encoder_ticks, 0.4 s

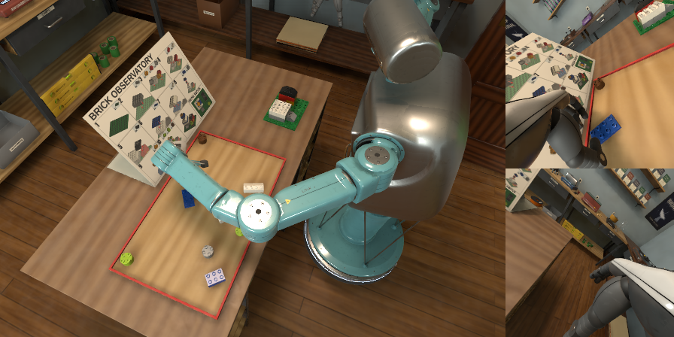R joints 128 98 -76 131 -95 92 -138, 419 -420 204, 0 0 -100, 98 -20 0, 96, tips 15 -12 123, 21 106 124, 4 106 125. L joints 99 52 -80 71 108 -62 -42, 650 307 42, 0 0 -100, -57 82 0, 26, tips 16 -19 106, 16 -75 107, 7 -44 74. Torso joints 143. Base. Camera 229 743 888, 21 -51 -83, -92 -40 1
3507,3164,1186,3538,971,3090,483,96,15,-12,123,21,106,124,4,106,125,3172,2644,1135,2860,3276,1338,1565,26,16,-19,106,16,-75,107,7,-44,74,143,0,0,2048

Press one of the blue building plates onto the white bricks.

3507,3164,1186,3538,971,3091,483,96,15,-12,123,21,106,124,4,106,125,3166,2648,1138,2867,3283,1340,1558,26,16,-19,106,16,-74,107,7,-44,74,143,0,0,2048
